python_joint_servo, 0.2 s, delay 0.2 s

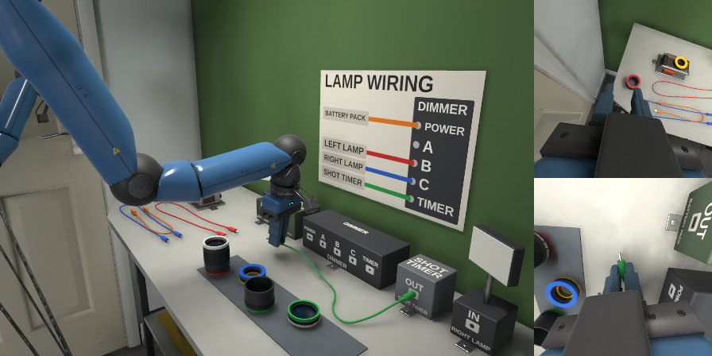R joints 28 18 82 9 -103 -112, 493 -394 45, 2 17 -99, 100 -6 0, 11. L joints 29 0 137 28 -98 -26, 483 317 276, 70 -14 -70, -20 -98 0, 30. Torso joints 721. Base. Camera -183 -865 448, 77 57 -29, 59 -81 -2
right.servo_j([0.487, 0.306, 1.426, 0.163, -1.796, -1.962])
right.gripper.move(0.011)
left.servo_j([0.498, 0.003, 2.397, 0.486, -1.716, -0.453])
left.gripper.move(0.030)
torso.move(0.721)
base.move(0.000, 0.000, 0.000)

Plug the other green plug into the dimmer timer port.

right.servo_j([0.625, 0.378, 1.517, 0.182, -1.892, -1.555])
right.gripper.move(0.000)
left.servo_j([0.499, 0.003, 2.398, 0.486, -1.716, -0.454])
